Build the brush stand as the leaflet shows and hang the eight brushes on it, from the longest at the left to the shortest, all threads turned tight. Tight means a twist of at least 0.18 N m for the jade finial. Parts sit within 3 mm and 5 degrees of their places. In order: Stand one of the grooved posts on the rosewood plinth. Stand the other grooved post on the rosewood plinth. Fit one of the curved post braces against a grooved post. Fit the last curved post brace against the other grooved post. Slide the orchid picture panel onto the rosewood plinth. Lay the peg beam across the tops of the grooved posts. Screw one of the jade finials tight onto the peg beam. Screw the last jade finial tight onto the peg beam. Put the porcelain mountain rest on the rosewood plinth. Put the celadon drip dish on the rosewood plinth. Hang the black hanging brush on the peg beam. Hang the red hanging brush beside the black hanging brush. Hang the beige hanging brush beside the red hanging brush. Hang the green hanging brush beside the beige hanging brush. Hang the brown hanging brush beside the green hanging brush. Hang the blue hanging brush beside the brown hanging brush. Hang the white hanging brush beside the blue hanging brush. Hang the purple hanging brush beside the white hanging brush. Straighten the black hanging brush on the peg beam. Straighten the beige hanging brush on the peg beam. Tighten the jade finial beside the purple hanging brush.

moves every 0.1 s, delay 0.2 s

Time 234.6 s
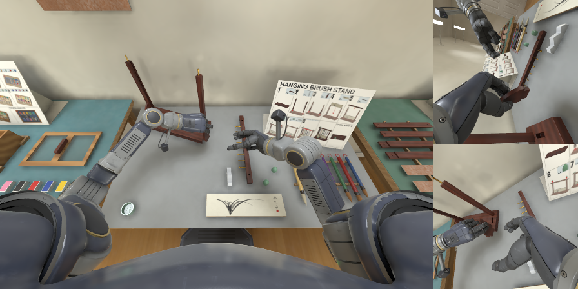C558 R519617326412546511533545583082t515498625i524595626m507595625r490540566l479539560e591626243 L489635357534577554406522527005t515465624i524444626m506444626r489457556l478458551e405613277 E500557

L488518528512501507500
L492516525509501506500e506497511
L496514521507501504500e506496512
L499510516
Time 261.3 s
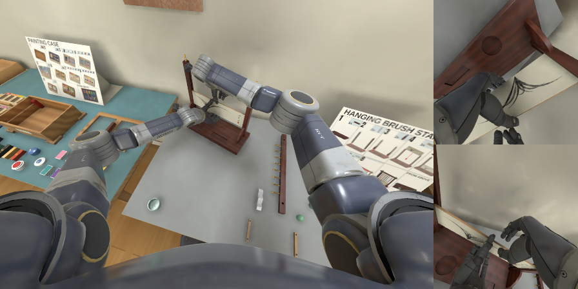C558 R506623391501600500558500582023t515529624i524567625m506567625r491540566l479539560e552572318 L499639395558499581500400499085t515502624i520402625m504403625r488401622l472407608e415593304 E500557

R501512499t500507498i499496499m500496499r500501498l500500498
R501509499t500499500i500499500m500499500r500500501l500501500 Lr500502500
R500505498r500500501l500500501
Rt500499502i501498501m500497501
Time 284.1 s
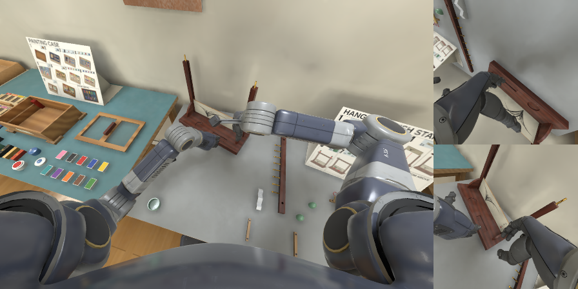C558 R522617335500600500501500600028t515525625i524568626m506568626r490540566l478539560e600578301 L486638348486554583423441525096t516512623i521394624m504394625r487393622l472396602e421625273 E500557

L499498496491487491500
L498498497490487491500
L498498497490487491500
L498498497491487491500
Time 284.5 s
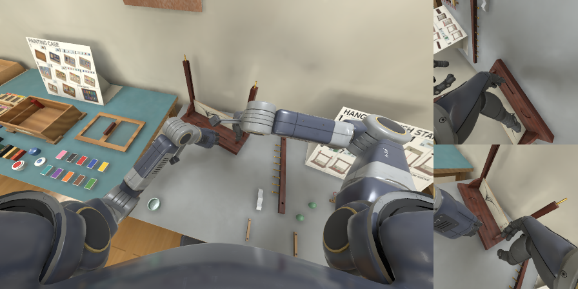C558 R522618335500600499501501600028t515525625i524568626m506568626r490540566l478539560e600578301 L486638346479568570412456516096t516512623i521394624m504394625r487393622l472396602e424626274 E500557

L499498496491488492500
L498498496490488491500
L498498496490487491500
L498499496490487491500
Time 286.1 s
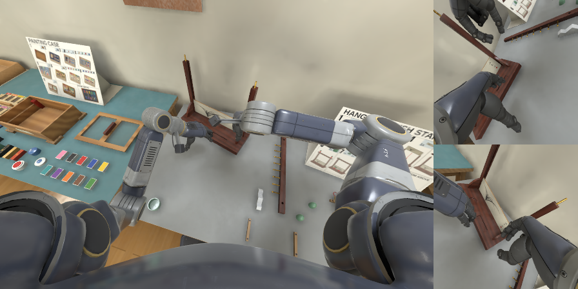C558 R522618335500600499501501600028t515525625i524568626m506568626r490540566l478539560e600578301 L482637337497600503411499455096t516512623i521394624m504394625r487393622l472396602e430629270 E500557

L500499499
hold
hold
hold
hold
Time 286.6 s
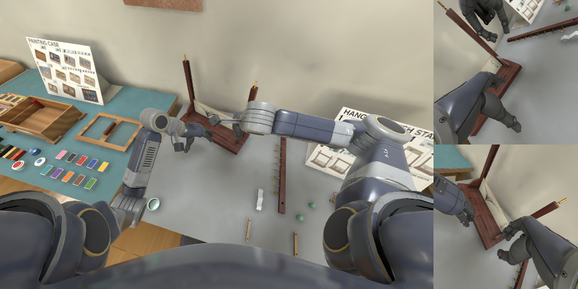C558 R522618335500600499501501600028t515525625i524568626m506568626r490540566l478539560e600578301 L482637336500600500413500451096t516512623i521394624m504394625r487393622l472396602e430630269 E500557

hold
B500500494
B500500484
B500500473
B500500462
B500499452
B501499443
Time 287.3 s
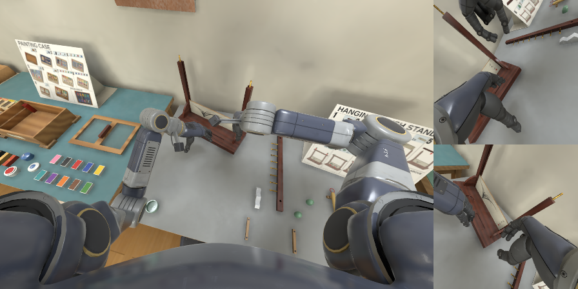C558 R522618335500600499501501600028t515525625i524568626m506568626r490540566l478539560e601578299 L482637336500600500413500451096t516512623i521394624m504394625r487393622l472396602e431630271 E500557

B501500436
B500500430
B500499426
B501499424
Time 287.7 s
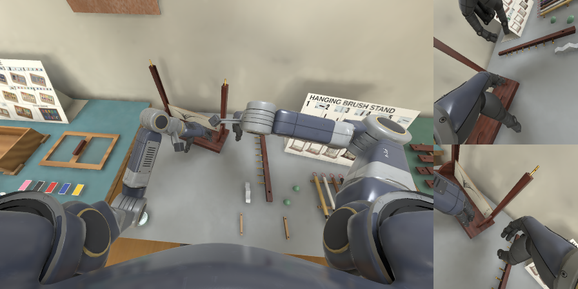C558 R522618335500600499501501600028t515525625i524568626m506568626r490540566l478539560e599578301 L482637336500600500413500451096t516512623i521394624m504394625r487393622l472396602e430630269 E500557

B501500423
B500500424
B500499426
B501499431
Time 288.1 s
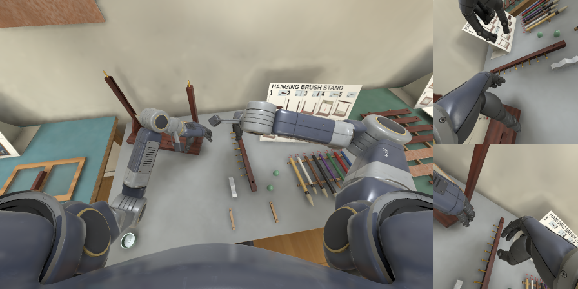C558 R522618335500600499501501600028t515525625i524568626m506568626r490540566l478539560e599578301 L482637336500600500413500451096t516512623i521394624m504394625r487393622l472396602e430630270 E500557

B501500437
B500500444
B500499453
B500499463
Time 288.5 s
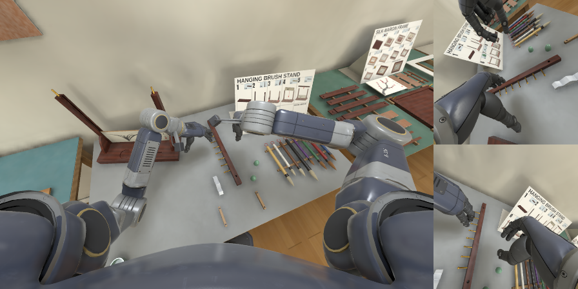C558 R522618335499600499501501600028t515525625i524568626m506568626r490540566l478539560e599578301 L482637336500600500413500451096t516512623i521394624m504394625r487393622l472396602e430630270 E500557

B500500474
B500500485
hold
hold
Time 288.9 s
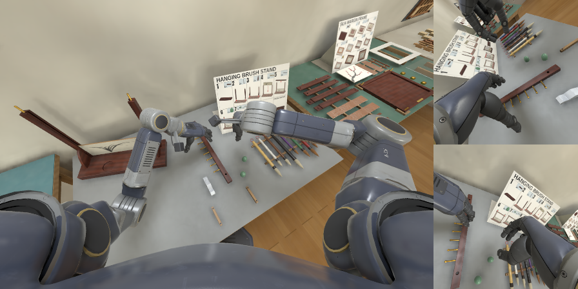C558 R522618335499600499501501600028t515525625i524568626m506568626r490540566l478539560e599578301 L482637336500600500413500451096t516512623i521394624m504394625r487393622l472396602e430630270 E500557

hold
hold
hold
hold
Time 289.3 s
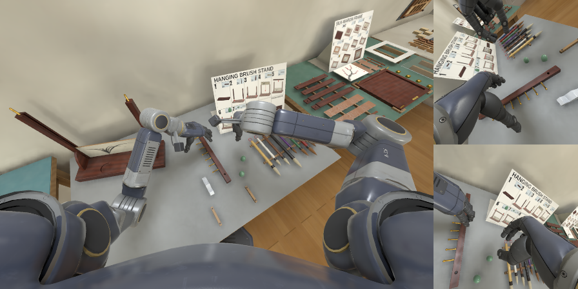C558 R522618335500600499501501600028t515525625i524568626m506568626r490540566l478539560e600578301 L482637336500600500413500451096t516512623i521394624m504394625r487393622l472396602e430630270 E500557

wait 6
Ll501502501
Li501500500m501500500r500503501
Li502500500r500523499l501512505
Li502500500m502500500r501558481l504542503
Li502500500m502500500r503558455l507561480
Lr503535451l506546456
Lr502509470l503518458
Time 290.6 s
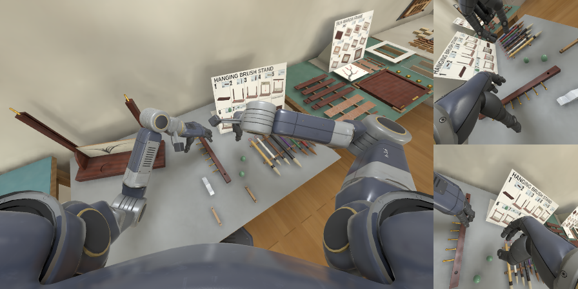C558 R522618335500600499501501600028t515525625i524568626m506568626r490540566l478539560e600578301 L482637336500600500413500451096t516512623i523395624m505394626r487441611l474429608e430630270 E500557

Ll500501477
Ll500500496
Lr500499495l500500498
Lr500499496
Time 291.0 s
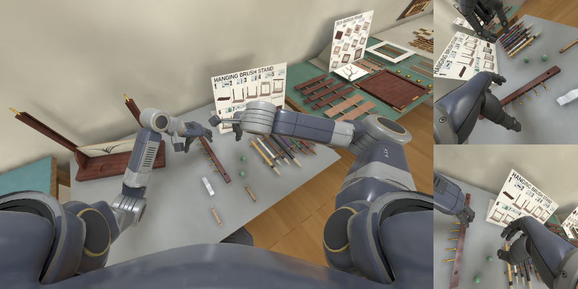C558 R522618335500600499501501600028t515525625i524568626m506568626r490540566l478539560e600578301 L482637336500600500413500451096t516512623i524395624m506394625r490461570l479461561e430630270 E500557

Lr500500498
Lr500500499
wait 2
L503506504t500494501i500504501m500502500
L506514510t500484502i500514501m500511500
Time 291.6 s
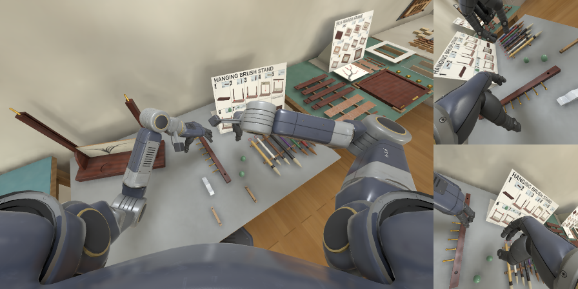C558 R522618335500600499501501600028t515525625i524568626m506568626r490540566l478539560e600578301 L482637336500600500413500451096t515512623i524395624m506394625r490460566l478461560e430630270 E500557

L509520515t499484501i500515501m500512500
L511523518t499487500i500511500m500511500
L512524519t500489500i500511500m500512500
L511524519i500511500m500512500
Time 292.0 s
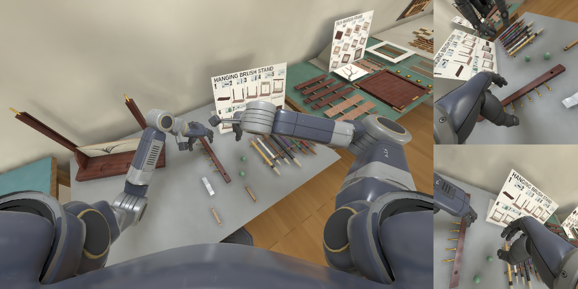C558 R522617335500600499501501600028t515525625i524568626m506568626r490540566l478539560e600578301 L485643340500600499413500451078t515498625i524408626m506403625r490460566l478461560e431629271 E500557

L509521516t500493500i500510500m500512500
L507516512501500500500i500505500m500505500
L504508506t500497500i500503500m500505500
Lt500502500i500501500m500501500
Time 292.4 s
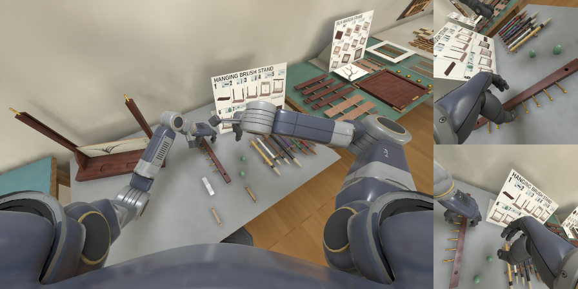C558 R522618335500600499501501600028t515525625i524568626m506568626r490540566l478539560e600578301 L490653348500600499413499451052t515487625i524421626m506418626r490460566l478461560e432628275 E500557

Lt500497499i500503499m500503499l500500499
Lt500497500i500501500m500502500
L500501499t500496500i500502500m500502500
L500507499t500501500i500499500m501500500l501500500
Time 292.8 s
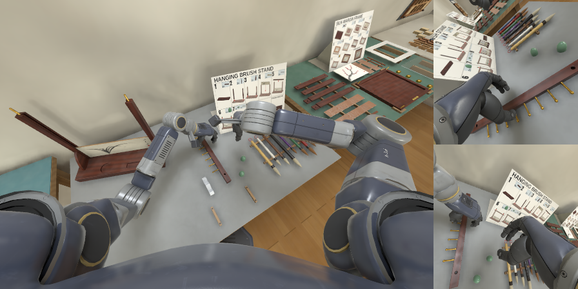C558 R522617335500600499501501600028t515525625i524568626m506568626r490540566l478539560e600578301 L491656350500600500413500451047t515485624i523424625m506422625r490460566l478461560e433628276 E500557

L500513499t500497500i500503500m500504500
L500517499i500502500m500502500
L500519499t500492499i500504499m500503499r500500498l500499499
L500518498t500499500i500501500m500501500r499500500l500500501
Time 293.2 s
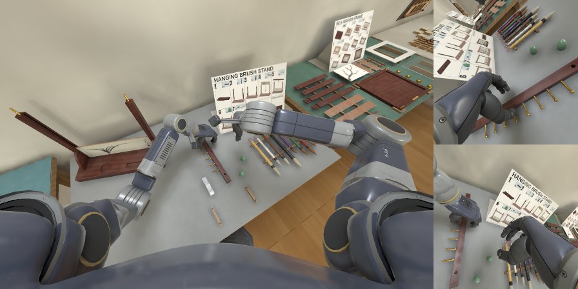C558 R522618335500600499501501600028t515525625i524568626m506568626r490540566l478539560e600578301 L491660350500600500413500451040t515482624i523426625m506426625r490460566l479461559e433629274 E500557

L500514498t500495500i500503500m500504500r500500499l500500499
L500510499t500502501i500498501m500499501r500500501l500500501
L500506500t500501500i500499500m500499500
Lm500499500
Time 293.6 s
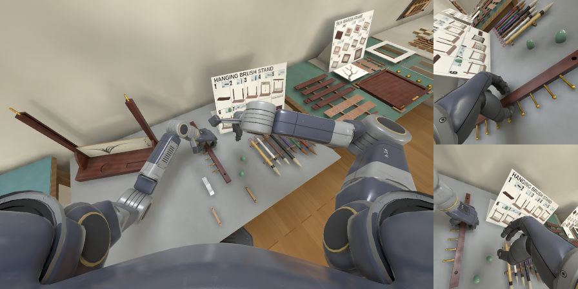C558 R522618335500600499501501600028t515525625i524568626m506568626r490540566l478539560e600578301 L491666350500600500413500451034t515477624i523429625m506428625r490460565l479461559e434630272 E500557

L500500499t500495500i500505500m500505500
Lt500495500
Li500505500m500505500
Lt500496500i500505500m500505500
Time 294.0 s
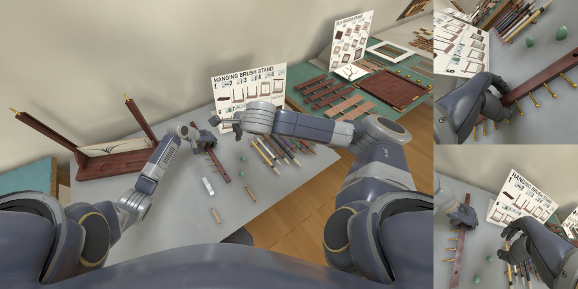C558 R522618335500600499501501600028t515525625i524568626m506568626r490540566l478539560e600578301 L491668350500600500413500451030t515476624i524430625m506430625r490460566l479461560e434630272 E500557

Lt500496500i500505500m500505500
Lt500496500i500505500m500505500
Lt500499500i500501500m500501500
L499500499500501500500t500494498i500503498m500503498r500500499l500500499
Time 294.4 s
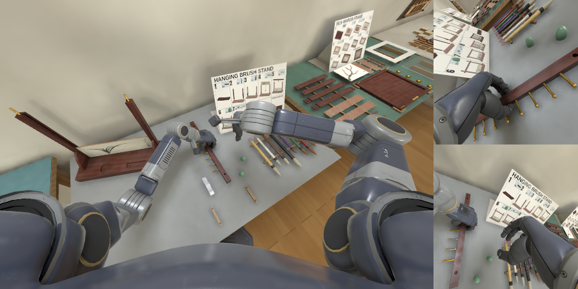C558 R522618335500600499501501600028t515525625i524568626m506568626r490540566l478539560e600578301 L491668350500600500413500451021t515472625i524436626m506436626r490460566l479461560e434630272 E500557

L499500499t501488496i499506498m500505497r500500497l500500497
Lt501485496i499507498m499507497l501500497
Lt501487496r500500497
L500498499i499507498r500500497l501499498
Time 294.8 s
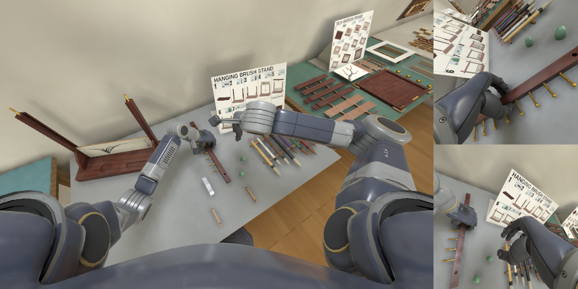C558 R522618335500600499501501600028t515525625i524568626m506568626r490540566l478539560e600578301 L491668350500600500412500452020t515471624i524436625m506436625r490460563l479461557e434630272 E500557

L500493499l501500498
L500486499r500500497l500500498
L500478500m500506498l500500498
L500471499r500499497l500500498
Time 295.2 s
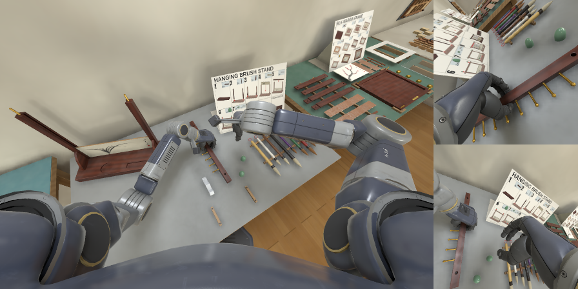C558 R522618335500600499501501600028t515525625i524568626m506568626r490540566l478539560e600578301 L491667350500600500412500452019t515471624i524436625m506436625r490460561l479460555e434630272 E500557

L500470499
L500475499r500499498l500499498
L500485499
hold
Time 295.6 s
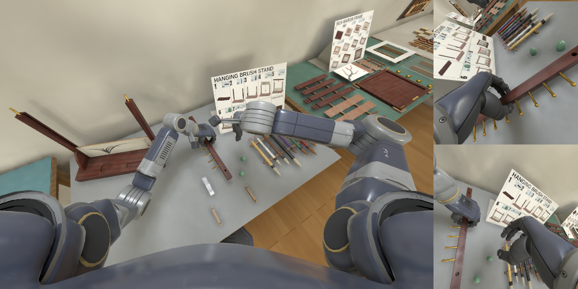C558 R522617335500600499501501600028t515525625i524568626m506568626r490540566l478539560e600578301 L491655350500600500412500452019t515471624i524436625m506436625r490459558l479460553e433628275 E500557

Lr499499499l500499499
hold
L498497500501499500500
L493488501502497497500
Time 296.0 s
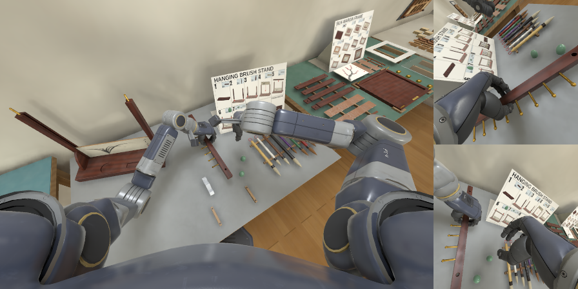C558 R522618335500600499501501600028t515525625i524568626m506568626r490540566l478539560e600578301 L491653350500600500412500452019t515471624i524436625m506436625r490458556l478459551e433628276 E500557

L486477501504494494500e494501493
L480467501505492492500
L476460502506490490500
L474457503506489488500
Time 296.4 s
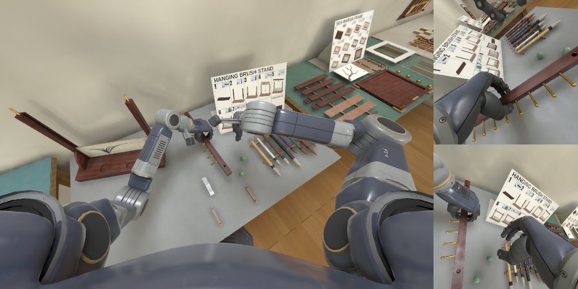C558 R522618335500600499501501600028t515525625i524568626m506568626r490540566l478539560e600578301 L486645351507600505417509445019t515471624i524436625m506436625r490458556l478458551e431629273 E500557

L474456503506489488500
L474455503506488489500
L475454503506488490500
L477453504505489491500
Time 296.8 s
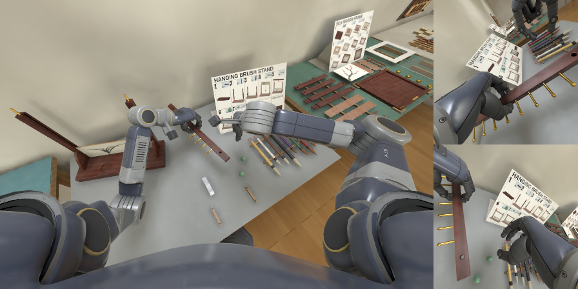C558 R522618335500600499501501600028t515525625i524568626m506568626r490540566l478539560e600578301 L477628353521596516429526435019t515471624i524436625m506436625r490458556l478458551e430629270 E500557

L479453505504489493500
L480452506503489494500
L481451506502489494500e482483523
L482450506501490495500
